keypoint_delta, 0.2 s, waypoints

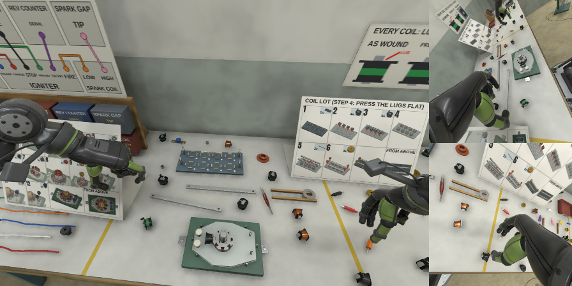R 372 451 208, -18 92 -35, 40 39 83, 44, tips 15 17 124, 24 76 126, 6 76 125, -10 40 66, -22 39 60. L -221 377 278, 0 100 -1, -96 0 -27, 37, tips 15 -11 114, 15 -83 115, 6 -43 74, -10 -40 66, -21 -39 60. Base. Head 6 41. Camera 1382, 0 66 75, 100 0 0

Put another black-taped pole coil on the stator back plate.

R577501479455494520489502504t500500500i500499500m500500500r500500500l501500500 L499500500497501499505500502t500500500i500501500m500500500l500500500 B500500500 E501500
